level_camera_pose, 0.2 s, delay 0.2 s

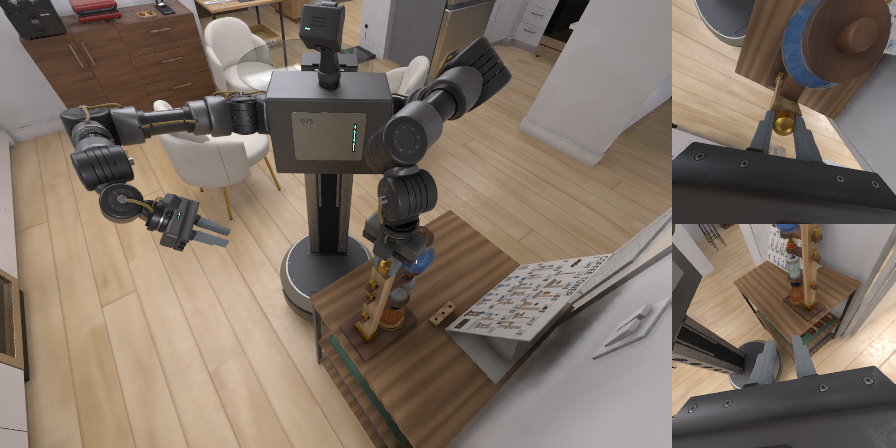R -254 574 435, 80 60 7, 9 0 -100, 24. L 118 548 346, -1 100 0, 75 0 -66, 27. Base. Camera 953, 2 77 64, 100 -2 0
R437644359580560507509500400024 L530637336499600500575500434027 B500500500

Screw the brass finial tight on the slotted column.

L530637336499600500498500400024
